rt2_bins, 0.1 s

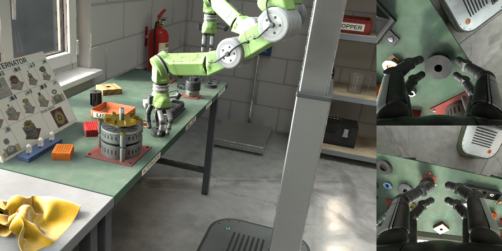R 398 -413 241, 0 0 -100, -24 97 0, 23, tips 18 -19 146, 18 20 147, -18 19 146, -18 -19 147. L 424 95 27, 0 0 -100, -77 64 0, 62, tips 18 39 147, 18 -39 147, -18 -38 146, -18 39 146. Base. Camera -118 1477 614, 27 -89 -36, -94 -32 8

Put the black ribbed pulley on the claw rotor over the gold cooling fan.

0 128 128 128 128 128 128 208 128 128 128 128 128 128 128 128 128 128 128 128 128 128 128 128 128 128 152 128 128 128 128 128 128 128 128 128 128 128 128 128 128 128
